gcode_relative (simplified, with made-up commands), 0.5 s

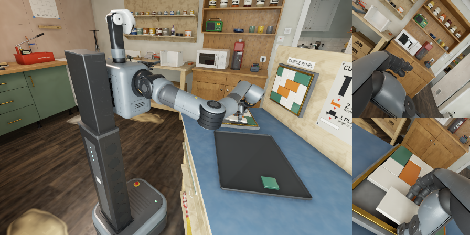R 521 -462 53, 0 7 -100, 84 54 4, 46, tips 16 13 124, 26 76 124, 6 75 125, -13 42 57. L 493 277 251, 67 -73 -15, -74 -67 -7, 96, tips 17 13 122, 29 -106 123, 6 -107 125, -18 -107 121. Base. Camera -432 -787 509, 68 58 -45, 66 -75 2

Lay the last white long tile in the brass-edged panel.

T1 G91 G1 X3.1 Y-3.1 Z-6.7 A0.0 B0.0 C0.0 S31.3
T1 M100 (thumb) -0.5 -1.5 0.1
